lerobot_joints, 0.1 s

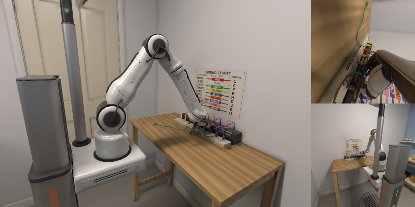R joints 9 29 119 -50 -53 -22, 728 46 70, 83 -8 -55, 10 99 1, 6, tips 24 48 155, 24 89 158, 9 62 105, -14 57 94, -30 55 85. Torso joints 556. Base. Camera -81 -642 472, 48 84 -24, 87 -50 1
{"j1.pos": 8.6, "j2.pos": 28.8, "j3.pos": 119.1, "j4.pos": -50.0, "j5.pos": -52.8, "j6.pos": -22.4, "grip.pos": 5, "thumb_x.pos": 24.5, "thumb_y.pos": 48.0, "thumb_z.pos": 155.1, "index_x.pos": 24.5, "index_y.pos": 88.8, "index_z.pos": 158.2, "middle_x.pos": 9.2, "middle_y.pos": 62.4, "middle_z.pos": 105.4, "ring_x.pos": -13.8, "ring_y.pos": 57.1, "ring_z.pos": 93.9, "little_x.pos": -30.3, "little_y.pos": 55.4, "little_z.pos": 84.5, "t1.pos": 556.3, "forward.pos": 0.0, "left.pos": 0.0, "turn_left.pos": 0.0}

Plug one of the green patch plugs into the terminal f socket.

{"j1.pos": 8.5, "j2.pos": 28.8, "j3.pos": 119.0, "j4.pos": -49.7, "j5.pos": -52.6, "j6.pos": -22.5, "grip.pos": 0, "thumb_x.pos": 25.0, "thumb_y.pos": 53.0, "thumb_z.pos": 153.1, "index_x.pos": 26.0, "index_y.pos": 83.3, "index_z.pos": 155.2, "middle_x.pos": 9.2, "middle_y.pos": 61.9, "middle_z.pos": 103.9, "ring_x.pos": -13.8, "ring_y.pos": 57.1, "ring_z.pos": 91.9, "little_x.pos": -30.2, "little_y.pos": 55.4, "little_z.pos": 83.0, "t1.pos": 556.3, "forward.pos": 0.0, "left.pos": 0.0, "turn_left.pos": 0.0}
